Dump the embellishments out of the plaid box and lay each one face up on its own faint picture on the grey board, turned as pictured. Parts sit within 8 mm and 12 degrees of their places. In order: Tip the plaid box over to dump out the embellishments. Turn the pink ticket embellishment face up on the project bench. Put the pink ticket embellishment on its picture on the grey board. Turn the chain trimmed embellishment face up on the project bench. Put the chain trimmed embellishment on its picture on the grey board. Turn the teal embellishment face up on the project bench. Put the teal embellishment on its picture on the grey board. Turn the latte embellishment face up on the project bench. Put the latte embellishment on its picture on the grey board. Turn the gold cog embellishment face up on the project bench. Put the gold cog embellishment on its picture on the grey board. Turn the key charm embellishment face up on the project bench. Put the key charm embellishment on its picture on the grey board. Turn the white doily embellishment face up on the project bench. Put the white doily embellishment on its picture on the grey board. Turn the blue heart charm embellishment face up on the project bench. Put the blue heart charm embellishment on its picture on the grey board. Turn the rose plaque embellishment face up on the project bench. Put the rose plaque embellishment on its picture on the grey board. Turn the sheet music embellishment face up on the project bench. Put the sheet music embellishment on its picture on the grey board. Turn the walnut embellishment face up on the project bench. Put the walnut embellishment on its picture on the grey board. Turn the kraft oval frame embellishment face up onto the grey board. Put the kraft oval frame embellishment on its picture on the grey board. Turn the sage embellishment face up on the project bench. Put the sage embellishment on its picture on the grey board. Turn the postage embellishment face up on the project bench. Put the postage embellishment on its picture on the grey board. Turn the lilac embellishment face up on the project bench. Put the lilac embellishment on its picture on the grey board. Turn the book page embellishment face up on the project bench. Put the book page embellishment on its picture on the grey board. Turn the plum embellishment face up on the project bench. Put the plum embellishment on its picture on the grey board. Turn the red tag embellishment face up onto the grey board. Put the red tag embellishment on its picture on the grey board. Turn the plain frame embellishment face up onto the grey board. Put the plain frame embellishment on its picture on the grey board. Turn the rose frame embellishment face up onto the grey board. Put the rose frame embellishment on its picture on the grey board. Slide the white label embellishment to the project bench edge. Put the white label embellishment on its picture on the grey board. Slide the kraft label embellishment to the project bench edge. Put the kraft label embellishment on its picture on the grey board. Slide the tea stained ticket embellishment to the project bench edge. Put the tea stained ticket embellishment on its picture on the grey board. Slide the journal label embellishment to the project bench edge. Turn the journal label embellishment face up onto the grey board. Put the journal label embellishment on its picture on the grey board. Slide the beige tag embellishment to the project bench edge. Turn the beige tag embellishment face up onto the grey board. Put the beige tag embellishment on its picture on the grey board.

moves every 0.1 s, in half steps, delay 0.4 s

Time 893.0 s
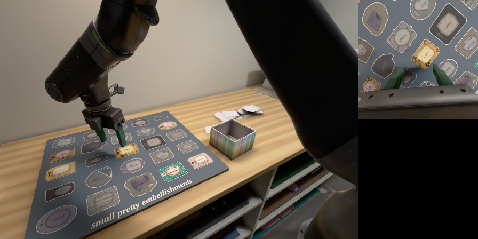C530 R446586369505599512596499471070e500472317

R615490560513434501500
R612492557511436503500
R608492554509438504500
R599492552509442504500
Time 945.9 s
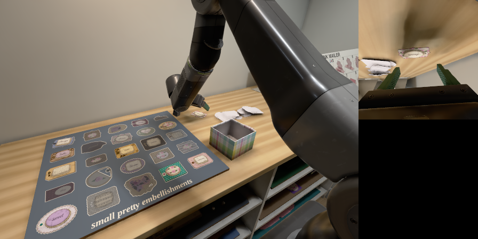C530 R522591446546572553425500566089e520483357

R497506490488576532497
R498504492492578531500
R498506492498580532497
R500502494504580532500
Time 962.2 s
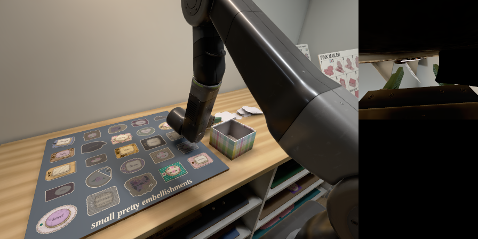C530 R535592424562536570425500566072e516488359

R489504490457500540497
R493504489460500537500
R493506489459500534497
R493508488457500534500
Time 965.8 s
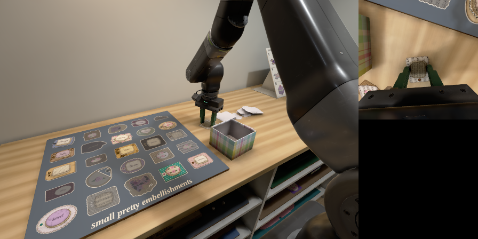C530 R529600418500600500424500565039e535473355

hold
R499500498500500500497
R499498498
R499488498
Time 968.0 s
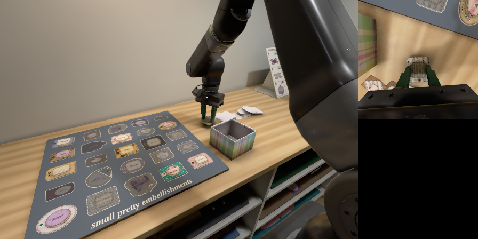C530 R529594417500600500425500566035e536469352

R467490478500594500500
R469492477500596500500
R469494477500596500500
R469496477500596500500
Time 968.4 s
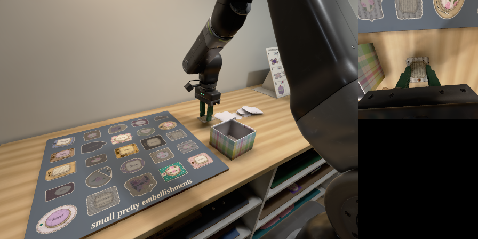C530 R525590414500600500464500593035e534467348

R469498477500596500500
R469496477500596500500
R469496477500596500500
R469496477501596502500
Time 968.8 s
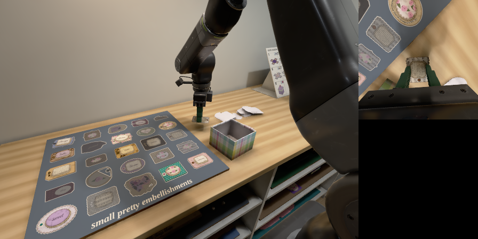C530 R517589410500600500536500593035e530465345

R469496477501596502500
R470496479500596500500
R468500480500596500500
R469502477500596500500
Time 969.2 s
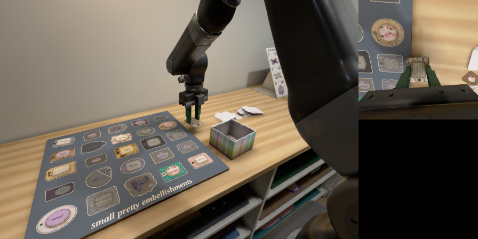C530 R511589406501600500585499553035e528464342

R469504477501596502500
R470510479501596502500
R472518479498590501500
R481530484498562501500
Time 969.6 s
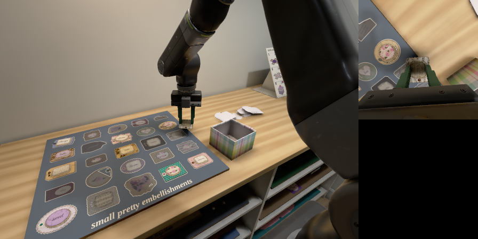C530 R504588401500600500598500482035e524463339

R492536492500532500500
R499528496502514499500
R499514498502504499508
R500504500
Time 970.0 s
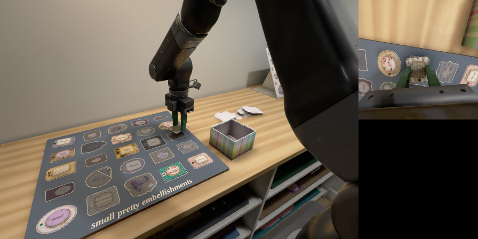C530 R496592396500600499557499418035e519465338

R502502499
hold
hold
hold
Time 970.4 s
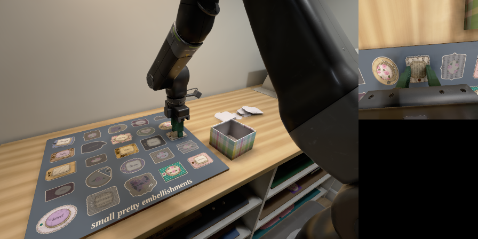C530 R496597395501600500549500413035e517467340

R504484501500494500500
R512470505500482500536
R527462518503458497500
R543462528506434492500
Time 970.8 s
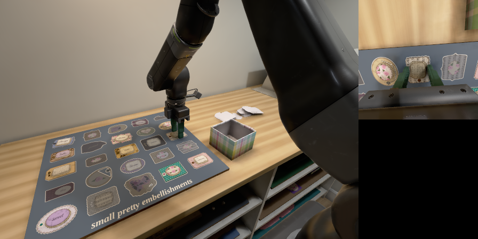C530 R496598395500600500549500413043e517468340

R552470534510418491500
R557478536512412493500
R559486536511410495500
R557488536512408497500
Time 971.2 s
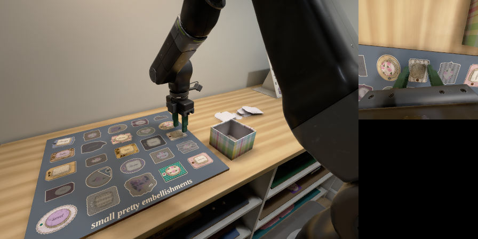C530 R500591398502600502568500427051e520465339

R557490536514408498500
R557492536515410500500
R553494536511414503500
R550492532510418506500
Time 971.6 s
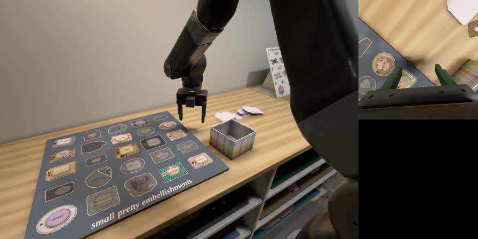C530 R514587408501599514600500495079e530461339

R550492532510420506500
R549492530510420508500
R550494532509418510500
R555494535507414511500
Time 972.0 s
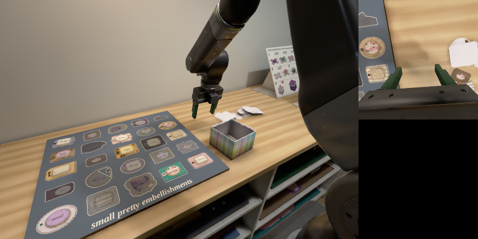C530 R524586415489598519586500551079e537460341

R555496537503410512500
R555500535501408512500
R555506535501410512500
R552516534499414513500
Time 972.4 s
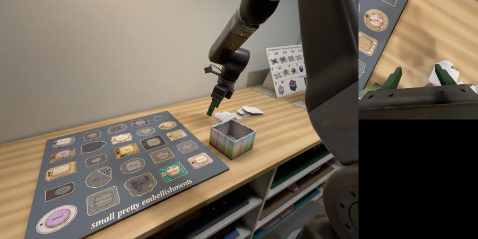C530 R537584424470595511533500595079e551464350

R542524524498430509500
R524528512499458504500
R509522504499482502500
R504510499501494502500
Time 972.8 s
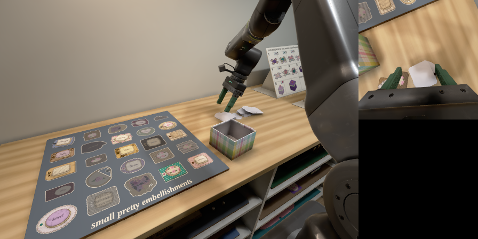C530 R550586432461591486465500594079e560478365

hold
hold
hold
hold
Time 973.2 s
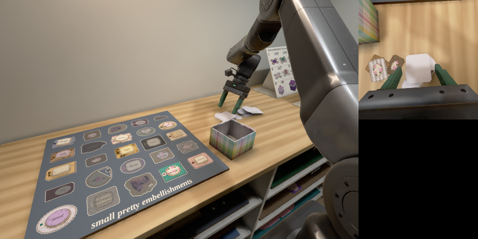C530 R553591434462590477447500585079e561486370

hold
R498498499
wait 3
R494510493
R489520490498500499500
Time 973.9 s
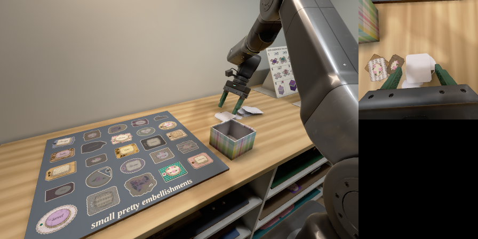C530 R553591434462590478447499585079e562486371

R489526490
R490526492
R494520493
R497510497
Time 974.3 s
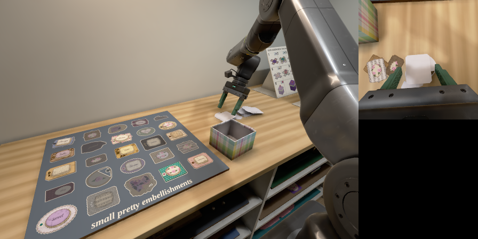C530 R552593434463590477447500585079e561487371

R499504498
hold
hold
hold
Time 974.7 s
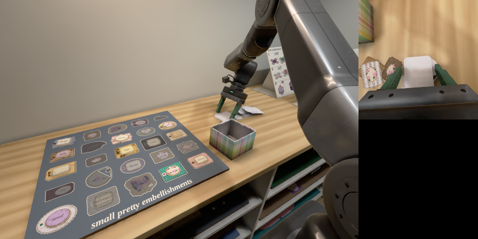C530 R551598433463590476447500585079e560489372

R499498498500500500497
hold
hold
hold
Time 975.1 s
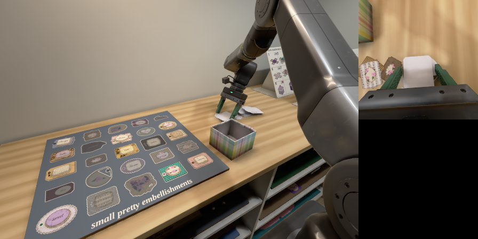C530 R551598433463590476447500585079e560490372

R499498498500500500497
hold
R499498498500500500497
hold
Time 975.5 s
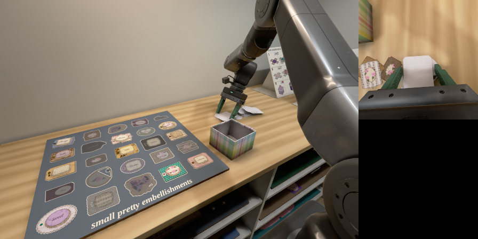C530 R551598433463590476447500585076e560490373

R499498496500500500497
hold
R499498498502500499497
hold
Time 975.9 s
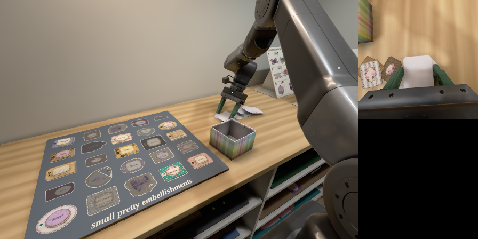C530 R551598433463590476447500585071e560490373

R499492498500500500500
R499482498
R499474498
R499474496
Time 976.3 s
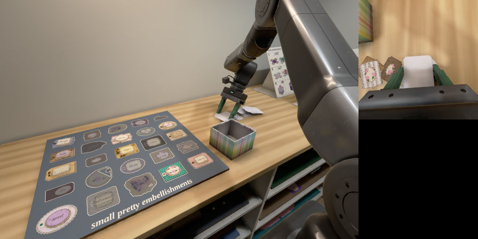C530 R551598433463590477447500585069e560490372

R499480496
R499488498
hold
hold
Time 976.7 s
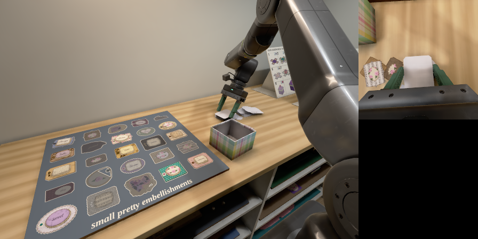C530 R551594433463590477447500585069e560488371

hold
R495484495506498492496
R492470494513496480508
R485468490524494465500
R480476487531492452500
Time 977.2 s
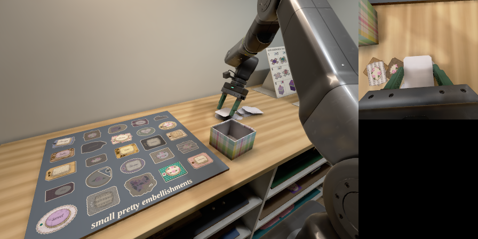C530 R551593433463590476447500585069e560487371

R477480485536490447500
R478484487539488446500
R480488487539488446500
R480492487542490447500
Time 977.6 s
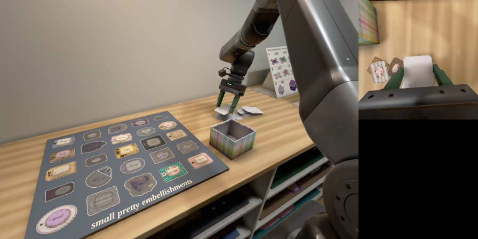C530 R548588432482598488444500583069e551475361

R478494489543490451500
R476494488541490454500
R478496487541490454500
R478498489543488453500
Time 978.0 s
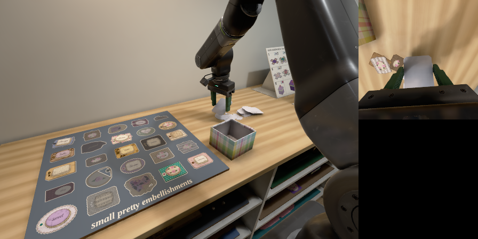C530 R544585429522596517437501578070e537467350

R478502489545488453500
R478504489548488454500
R481518493544490461500
R486532493537492467500
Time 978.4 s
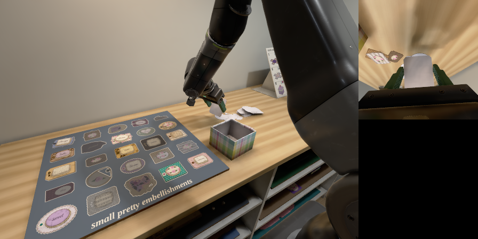C530 R540584427548576543433501574070e530468348

R490534492523494479500
R494528491509498494516
R498514494
hold
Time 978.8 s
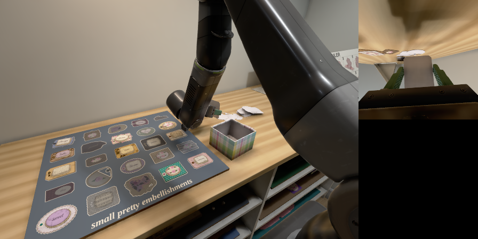C530 R534587424563535569426500567070e516486357

hold
hold
hold
hold
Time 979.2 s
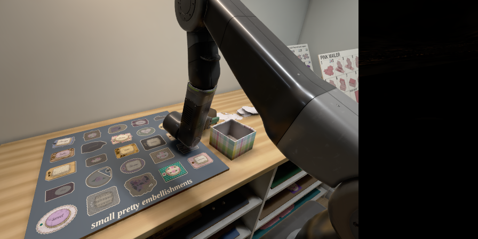C530 R533592423564526573425500566072e513491359

R501490498490500509500
R499482498477500521497
R498486494463502533500
R495496489455502541500
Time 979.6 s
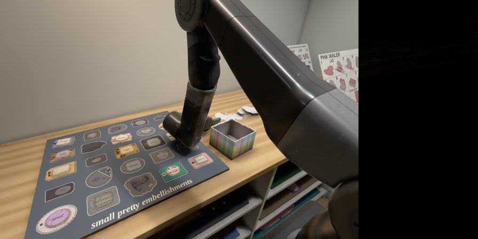C530 R533592423564526573425500566086e513491359

R490502486452502544500
R488506485452502544497
R488508487455502541500
R493508488458502538497
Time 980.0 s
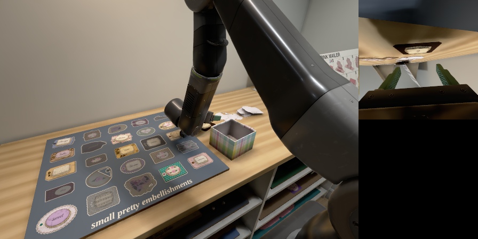C530 R532590422557552564425501567086e520476351

R493508488460502537500
R492510486458502538497
R492510486458502538500
R491510488464502535497
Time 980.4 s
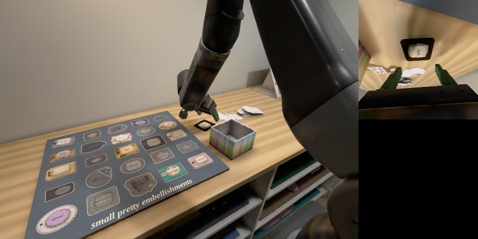C530 R530591420538582542426500567080e526469347

R491506490472502526500
R496502493483500515497
hold
R499500496500500500497
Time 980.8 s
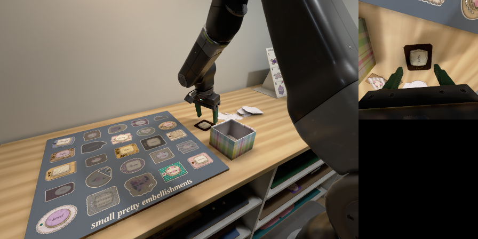C530 R528594418509599510427499569071e533469350

hold
R501498498500500500497
R501498498
R499502496500500500497
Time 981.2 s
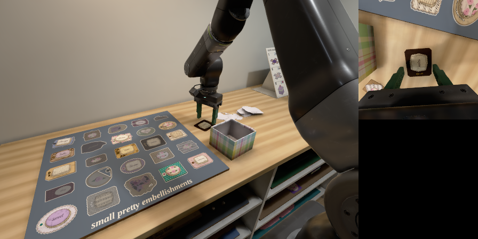C530 R527594417499600500427500569068e535470352

R493510496500502500500
R490516494500502500497
R490518494500502500500
R495518495
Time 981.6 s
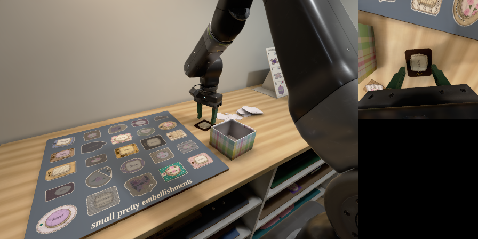C530 R527595417500600500427500569059e535470352

R498512499
R499506498
hold
R501500498
